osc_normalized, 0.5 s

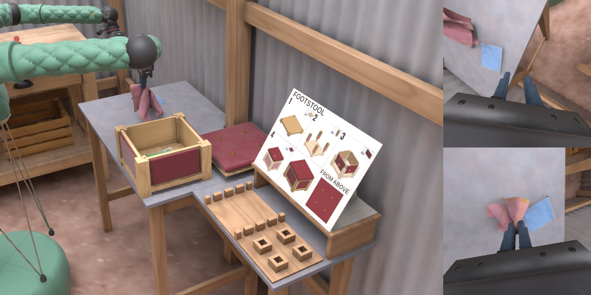R 747 18 156, 0 26 -97, 4 97 26, 8. L 754 343 170, 0 -43 -90, -17 89 -42, 30. Base. Camera 43 -1941 1103, 42 74 -53, 87 -49 1

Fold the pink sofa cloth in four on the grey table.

[-0.002, -0.009, 0.002, 0.000, 0.000, 0.000, 0.91, 0.000, 0.000, 0.000, 0.000, 0.000, 0.000, 0.45, 0.000, 0.000, 0.000]
